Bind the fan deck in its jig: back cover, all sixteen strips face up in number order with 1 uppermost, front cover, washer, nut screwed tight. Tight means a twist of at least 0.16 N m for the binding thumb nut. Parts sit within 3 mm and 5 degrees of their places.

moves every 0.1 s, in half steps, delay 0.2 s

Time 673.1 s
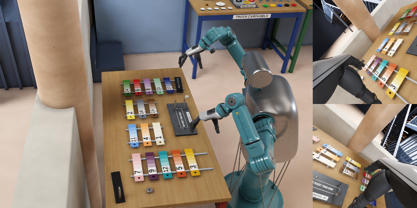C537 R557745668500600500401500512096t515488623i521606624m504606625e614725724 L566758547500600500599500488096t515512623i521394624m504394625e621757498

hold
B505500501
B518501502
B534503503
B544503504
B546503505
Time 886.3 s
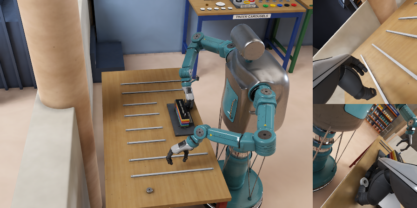C537 R563830682500600500515500401013t518527607i517566608m506543574e580756768 L537808544500600500599500515051t515487625i521421625m504420626e625745514

Rt500503500i501495501
Rt500500499i500499500
Rt500502498i500498498m500500498
Rt500505497i500496497m500500497
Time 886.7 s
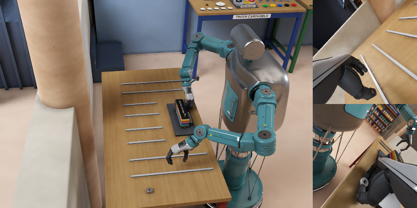C537 R563830682500600500515500401010t518528607i518562608m506543574e580756768 L537808544500600500599500515051t515487625i521421625m504420626e625745514

Ri501495498m500500497
Rt500505499i501493498m500500497
R500494500m500500497
R500484500m500500497
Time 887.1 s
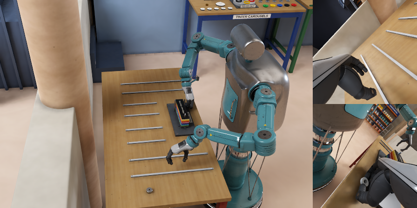C537 R563831682500600500515500401009t518529606i518563607m506544571e580756768 L537808544500600500599500515051t515487625i521421625m504420626e625745514

R500474500m500500497
R498468498
R499454496500502500500m500500497
R497432491500508500500
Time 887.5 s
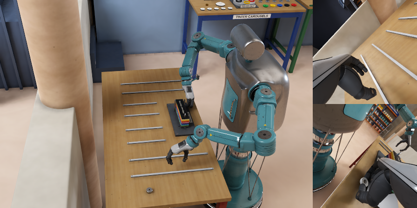C537 R563827682500600500515500401009t518530607i518563608m506544567e580754768 L537808544500600500599500515051t515487625i521421625m504420626e625745514

R496410485500514500500m500500497
R495398479500516500500e497460504
R494412473500522500500
R492446464500530500500i501493496m500501499
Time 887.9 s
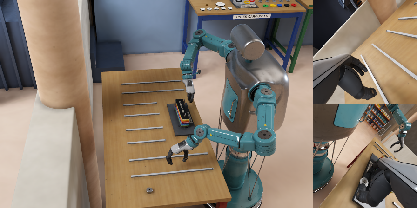C537 R562808679500600500507500400009t518530607i518563608m506544564e581748770 L537808544500600500599500515051t515487625i521421625m504420626e625745514

R490476460500536500500
R488490458500538500500
R487494455498538500500
R483496453498540500500
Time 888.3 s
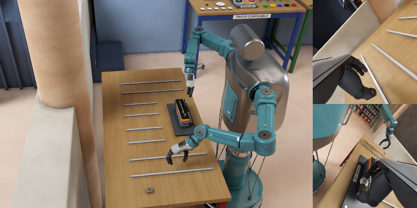C537 R560801671500600501483501402009t518530607i518563608m506545563e575745766 L537808544500600500599500515051t515487625i521421625m504420626e625745514

R481498454500540500500
R483498455500540500500
R487496455500540500500
R493496456498538500500
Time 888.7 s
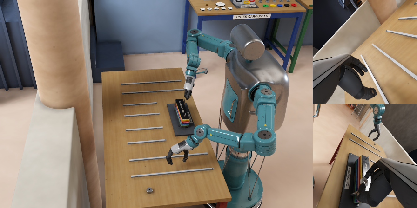C537 R557800663500600501459500409009t518530607i518563608m506545563e566747756 L537808544500600500599500515051t515487625i521421625m504420626e625745514

R497496457498538500500
R501498458500538500500
R499498457500540500500
R495498457500540500500e464502419
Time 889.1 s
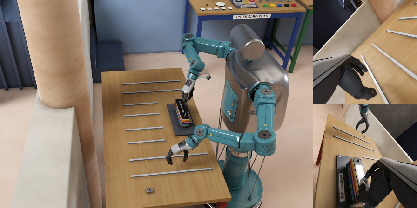C537 R555799653500600500433500426009t518530607i518563608m506545563e557750743 L537808544500600500599500515051t515487625i521421625m504420626e625745514

R493500456500538500500
R491502456500538502500
R491502456500538500500
R489502456500538500500
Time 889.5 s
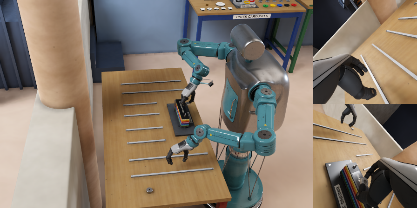C537 R554799643500600500414500448009t518530607i518563608m506545563e550751726 L537808544500600500599500515051t515487625i521421625m504420626e625745514

R490504458500538500500
R490506458500538500500
R492508464500532502500
R496514475500522502500
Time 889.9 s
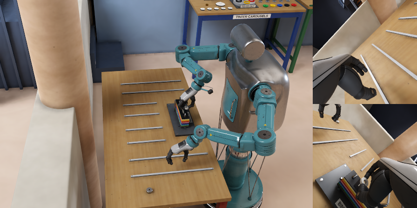C537 R552800635501600500404501471009t518530607i518563608m506545563e548754709 L537808544500600500599500515051t515487625i521421625m504420626e625745514

R498514488e502502476
R499508496500504500500
hold
hold
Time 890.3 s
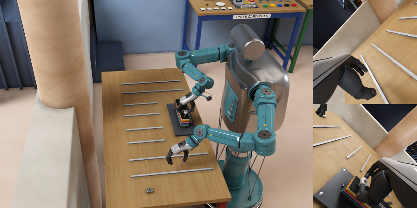C537 R551802631500600500401500484009t518530607i518563608m506545563e548755703 L537808544500600500599500515051t515487625i521421625m504420626e625745514

R502512502
R502522502
R500524502
R498520500
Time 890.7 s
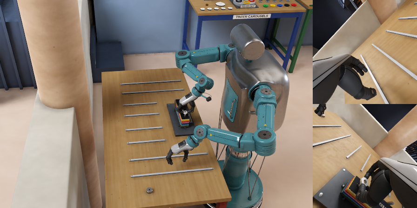C537 R551804631500600500401500485009t518530607i518563608m506545563e549756703 L537808544500600500599500515051t515487625i521421625m504420626e625745514

R500518500
R500516500
R500510500
hold
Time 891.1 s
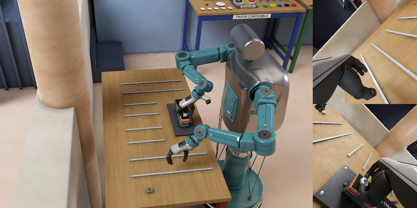C537 R551808631500600500401500485009t518530607i518563608m506545563e549758703 L537808544500600500599500515051t515487625i521421625m504420626e625745514

hold
hold
Rt499502499i501496498 L489504490t500499500i500501500m500501500
R500498500t500501500i500499500 L475508478t500495499i500503499m500502499
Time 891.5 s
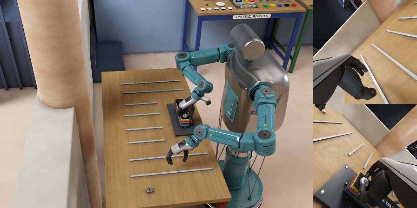C537 R551809631500600500401500485009t518530607i518563608m506545563e549759703 L537808544500600500599500515051t515487625i521421625m504420626e625745514

R500484500t500499500i500501500 L458514459t500497500i500502500m500503500
R500470502t500498500i500502500 L444518445t500497500i500502500m500502500
R497458504t500497501i500502500e496470499 L435520437t501492500i500505500m500504500
R495452507t500496501i500503500e493452505 L431520434t500499500i500501500m500501500
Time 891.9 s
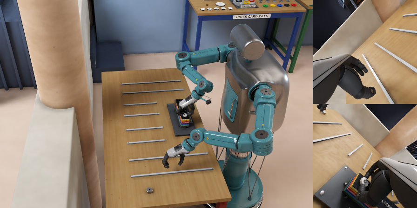C537 R551805631500600500401500485012t518528607i518565608m506545563e549757703 L527811535500600500599500515045t515483624i521423625m504423626e620746516

R488456524t499492500i499508499m500499504e494446523 L432522432t500494499i500504499m500503499
R479466545t497489500i498513499m500498507e496460552 L432524432t500503500i500499500m500500499
R465482569t498492501i498512502m500499508e503478582 L431522436t500502500m500499500
R456496586t499494501i499507502m500500506 L437520439m500499501
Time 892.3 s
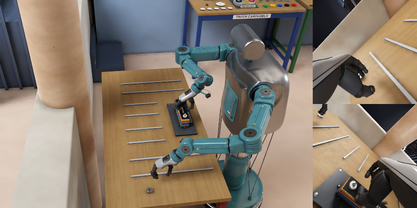C537 R548796638500600500401500485026t516518608i516575608m506543568e547748709 L512816521500600500599500515039t515479624i521426625m504425625e608748521

R453502594t499497501m500501504 L451514454
R453506594m500501503 L469512469
R451506593m500500502 L484506483
R452506596
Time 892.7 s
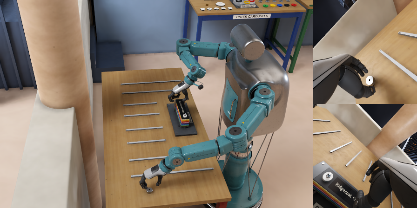C537 R537797657500600500401500485032t515514609i516579610m506544574e552747732 L503819512500600500599500515042t515481624i521425625m504425626e596753529

R452508596
R453510594
R453516594
R453522592
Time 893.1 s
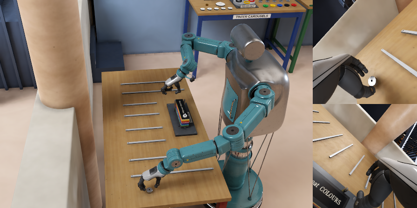C537 R529798675500600500401500485032t515514609i516579610m506543574e563748752 L503819512500600500599500515042t515481624i521425625m504425626e595754529

R453526592
R453528592
R455528590
R458526584
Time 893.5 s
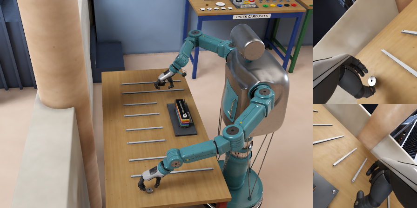C537 R519803694500600500401500485032t515514609i516579610m506543574e575749765 L503819512500600500599500515042t515481624i521425625m504425626e595754529

R467520566
R477512543e516492513
R488506522 L498500500
hold
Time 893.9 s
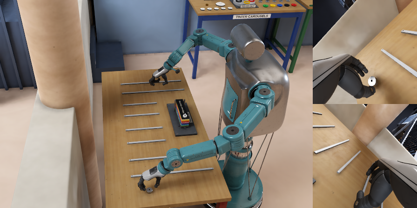C537 R511808709500600500401500485032t515514609i516579610m506543574e581749770 L503819512500600500599500515042t515481624i521425625m504425626e595754529

hold
hold
L500510502
L499518504
L499524504
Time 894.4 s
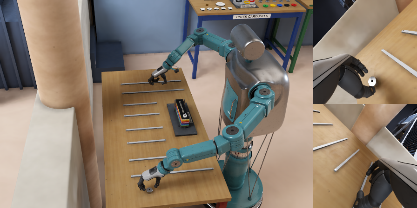C537 R511808710500600500401500485032t515514609i516579610m506543574e581748770 L503820512500600500599500515042t515481624i521425625m504425626e595754530

L499522504
L500520502
L500516500
L500510500
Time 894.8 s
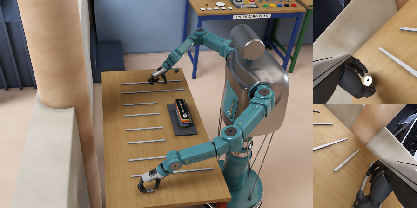C537 R511808710500600500401500485032t515514609i516579610m506543574e581748770 L503824513500600500599500515042t515481624i521425625m504425626e594757531

hold
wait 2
Lt500495500i500504500m500506499
hold
Li500504500m500506500
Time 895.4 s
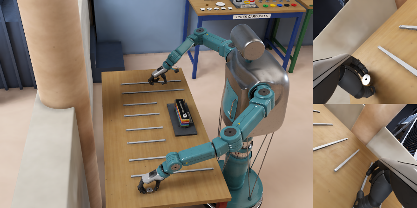C537 R511808710500600500401500485032t515514609i516579610m506543574e581748770 L503825513500600500599500515041t515481624i521425625m504425626e594757531

Lt500496500i500504500m500504500
Li500504500m500504500
Lt500497500i500504500m500505500
Lt500497500i500504500m500505500
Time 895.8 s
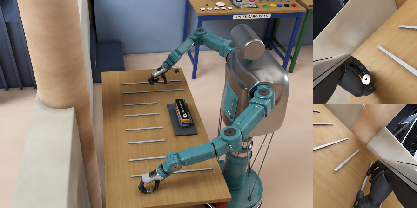C537 R511808710500600500401500485032t515514609i516579610m506543574e581748770 L503825513500600500599500515028t515475624i521431625m504433625e594757531

Lt500499500i500504500m500501500
Lt500501500i500504500m500499500
Li500504500
Lt500495499i500501499m500503499
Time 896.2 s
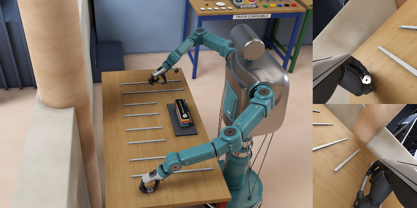C537 R511808710500600500401500485032t515514609i516579610m506543574e581748770 L503825513500600500599500515025t515475624i521435625m504434626e594757531

Lt501488498i500503499m500505499
Lt501489498
Lt500493498m500503499
Lt500492498i500505499m500504498
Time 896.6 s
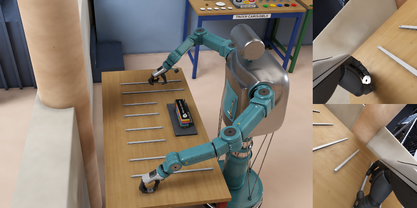C537 R511808710500600500401500485032t515514609i516579610m506543574e581748770 L503825513500600500599500515022t516472624i521436625m504435626e594757531

Lt500491498i499506498m500505498
L500494500t500490498
L500484500t500489497m501506498
L502474502
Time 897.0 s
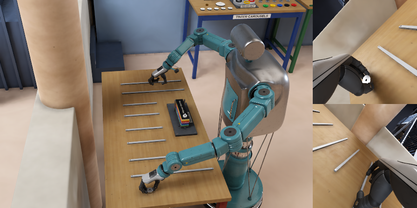C537 R511808710500600500401500485032t515514609i516579610m506543574e581748770 L503825513500600500599500515021t516472624i521437625m504436625e594757531

L505470509t500488497i500506498
L512472526
L521474556e531464470
L534478580t500487497i500507498m500506498
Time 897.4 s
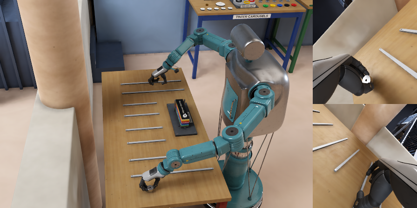C537 R511808710500600500401500485032t515514609i516579610m506543574e581748770 L504819515500600500599500515021t516472624i521437625m504436625e597753528

L540478593t500485496i500508498m500507498
L541478600502500498500
L541478602
L539478601
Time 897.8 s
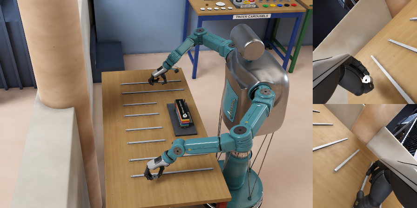C537 R511808710500600500401500485032t515514609i516579610m506543574e581748770 L510815531499600499599501515021t516472624i522437625m504436625e604747522

L541478600e505486497
L541478600
L541478600
L541478602
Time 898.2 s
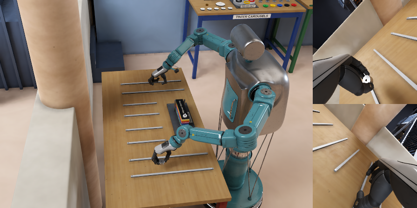C537 R511808710500600500401500485032t515514609i516579610m506543574e581748770 L520810554500600500599500515021t516472624i522437625m504436626e606745521

L541478602
L541478600e466490521
L539478599e459488528
L539478599e452490535
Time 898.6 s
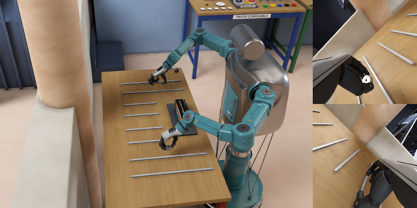C537 R511808710500600500401500485032t515514609i516579610m506543574e581748770 L529805576500600500599500515021t516472624i522437625m504436626e601744524

L541480600e449492539
L541480600e444492548
L541478600e440490559
L541478600e439490567
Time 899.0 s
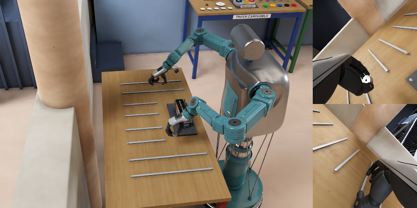C537 R511808710500600500401500485032t515514609i516579610m506543574e581748770 L536801594500600500599500515021t516472624i522437625m504436626e590742533

L539478599500500500500e439490575
L539484597e442494584
L541488598e447496591
L535498583
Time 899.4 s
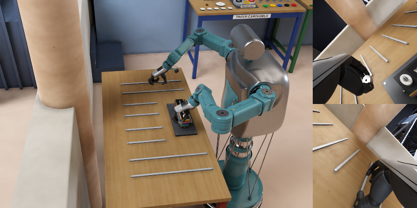C537 R511808710500600500401500485032t515514609i516579610m506543574e581748770 L546796618500600500599500515021t516472624i522437625m504436626e577740549

L523508558
L511510530
L504506511
hold
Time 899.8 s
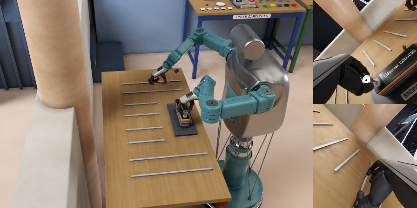C537 R511808710500600500401500485032t515514609i516579610m506543574e581748770 L551797630500600500599500515020t516472624i522437625m504436626e571741562

hold
hold
L498506502t499486496m501508497
L497512504
L497514504
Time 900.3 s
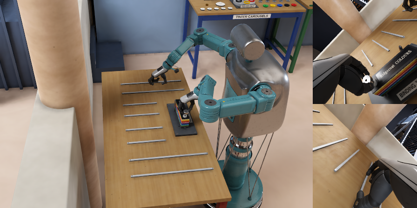C537 R511808710500600500401500485032t515514609i516579610m506543574e581748770 L551798631500600500599500515021t516472624i522437625m504436626e571742562

L500514502
L500510500
hold
hold
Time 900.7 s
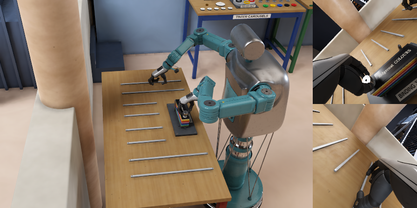C537 R511808710500600500401500485032t515514609i516579610m506543574e581748770 L551800631500600500599500515021t515472624i522438625m505436626e571743563

L504500499500516500500
L506498499500536500500
L504500499500566500500e526484437
L504500499500594500500
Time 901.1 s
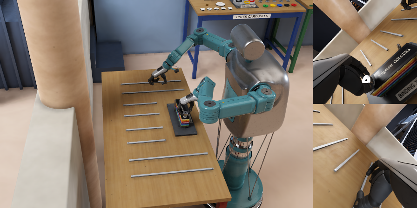C537 R511808710500600500401500485032t515514609i516579610m506543574e581748770 L551800631500600500600500503021t516472624i522437625m505436626e572743559

L505500497500608498500
L505502497500610498500e545476434
L503502496500598498500e531462460
L501500496502582498500
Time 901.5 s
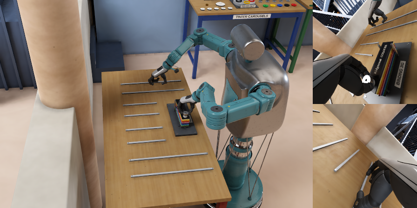C537 R511808710500600500401500485032t515514609i516579610m506543574e581748770 L552800631500600499577499436020t516472624i522437625m505436625e580739544

L501500496502574498500
L498500498500574500500
L498500498500574500500e491542509
L500500500500576500500e488576512
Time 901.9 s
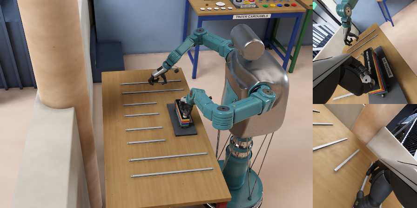C537 R511808710500600500401500485032t515514609i516579610m506543574e581748770 L552800631500600499530499405020t516472624i522437625m505436625e582735542

L500500498502590500500
L498500498500604500500
L498500500500610500500
L498500500500612500500
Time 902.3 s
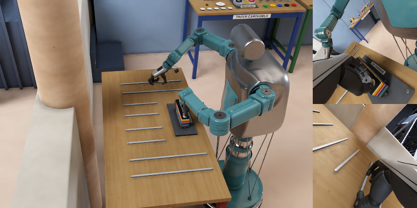C537 R511808710500600500401500485032t515514609i516579610m506543574e581748770 L552800630500600500467500406020t516472624i522438625m505436625e578748548

L498500502500612500500
L498500502500612502500e464486600
L498500502500610502500
L498500502498610502500e479474594
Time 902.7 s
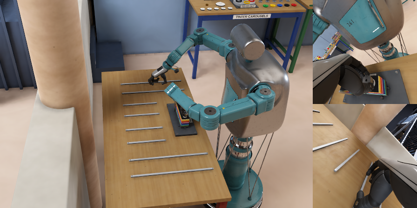C537 R511808710500600500401500485032t515514609i516579610m506543574e581748770 L552800630501600501409501458020t516472624i522438625m505436625e569750567

L498500502498612502500e486470587
L498500502497610504500
L497500504499598504500
L499500504500582502500e498478536
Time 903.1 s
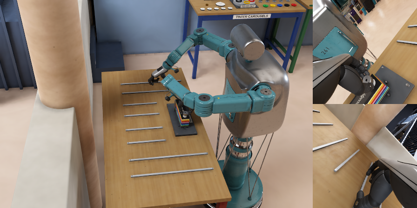C537 R511808710500600500401500485032t515514609i516579610m506543574e581748770 L551800630501600501404501527020t517472624i522438625m505436625e566746585

L500500502498548502500
L500500502498518502500
hold
hold
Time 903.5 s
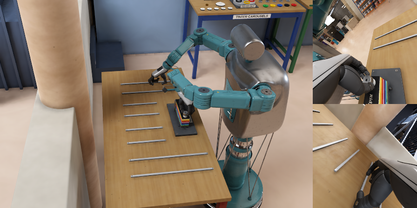C537 R511808710500600500401500485032t515514609i516579610m506543574e581748770 L551800630501600500427501568020t517472624i522437625m505436625e566743589

Lt499489497i499505498m500506497
Lt500496499i500502499m500502499
L498500502t500501500i500499500m500499500
Lt500501500i500499500m500499500
Lt499502500i500499500m500498500
Lt499503500i500498500m500498500
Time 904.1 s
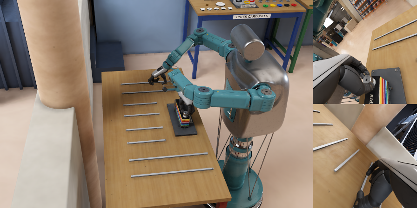C537 R511808710500600500401500485032t515514609i516579610m506543574e581748770 L551800630501600500427501568024t518473624i522435625m504434626e566743590

L500500500500500502500t499504500i500496500m500496500
Lt500504500i500496500
Lt500501500m500497500
Lt499500500
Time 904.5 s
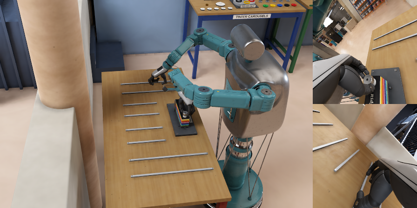C537 R511808710500600500401500485032t515514609i516579610m506543574e581748770 L551800631500600500427500568032t517478624i522431625m504430626e566743589

L500500500500498500500i499499500
L500500500500484500500
L500500500500466500500t499500500
L500502498500436500500i500499500e502504472
L500502498500408500500e503492458
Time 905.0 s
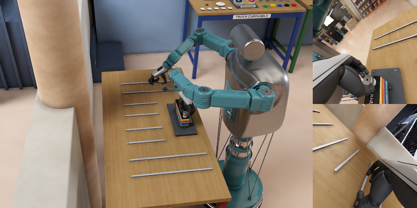C537 R511808710500600500401500485032t515514609i516579610m506543574e581748770 L551800631500600500422500562033t516477624i521430625m504429626e566744588

L500502498500394500500
L502500500500394500500
L502500498502394500500
L502500498502392500500e521502404
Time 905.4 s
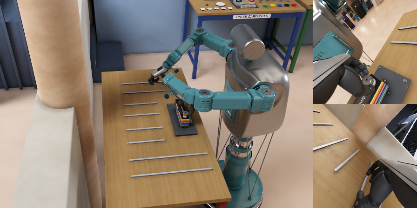C537 R511808710500600500401500485032t515514609i516579610m506543574e581748770 L551801630500600499400500501033t515478624i521429625m504429626e567744577

L502500500500392500500
L502500500500392500500
L502500500502392500500e540482413
L502502500502394500500
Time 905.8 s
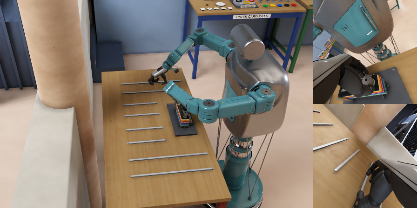C537 R511808710500600500401500485032t515514609i516579610m506543574e581748770 L552801630500600499428499430033t515478624i521429625m504429626e573744557

L502500502502404500500
L502500502500412500500e528446464
L500500502500420500500
L502500502502430500500
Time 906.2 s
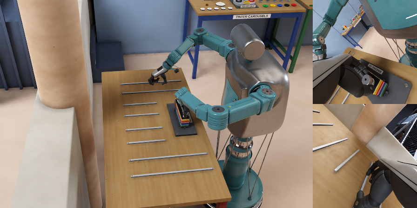C537 R511808710500600500401500485032t515514609i516579610m506543574e581748770 L552801631500600499502499400033t515478624i521429625m504429626e580736545

L504500501502436498500e508462503
L504500501500438498500e503506494
L500502502500428500500e495542495
L496500501500416502500
